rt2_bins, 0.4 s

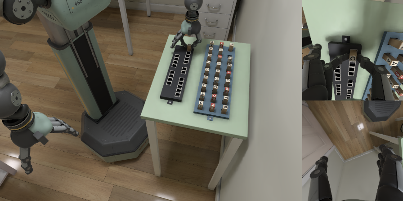R 391 -466 233, 0 0 -100, 0 100 0, 126, tips 0 -75 145, 23 74 147, 0 74 147, -23 74 147. L 390 315 37, -1 0 -100, 93 37 -1, 16, tips 0 18 145, 23 -83 144, 0 -16 146, -23 -83 144. Base. Camera 811 -484 803, -40 44 -81, 80 59 -7

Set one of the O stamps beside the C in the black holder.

0 128 128 128 128 128 128 0 128 128 128 128 128 128 128 128 128 128 128 128 129 129 143 128 128 128 172 128 138 128 128 117 121 128 118 128 128 117 121 128 128 128
